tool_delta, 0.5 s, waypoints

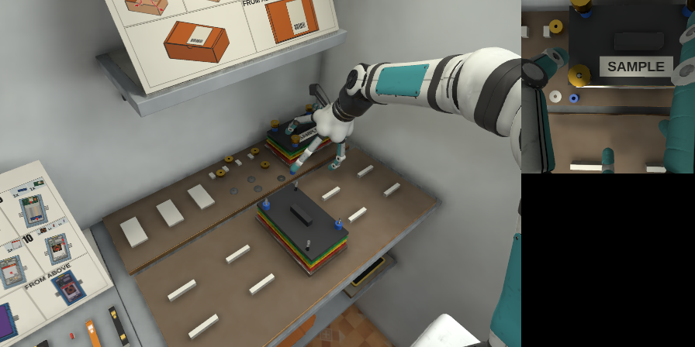R 146 546 668, -29 90 34, 90 37 -22, 142, tips 0 -80 147, 111 -36 131, 46 64 147, -47 64 147, -113 -36 129. Base. Camera 648, -1 70 71, 100 1 0

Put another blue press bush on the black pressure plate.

R555491546497503571499t500500500i502499498m500499500r501499500l500500500 B500500500
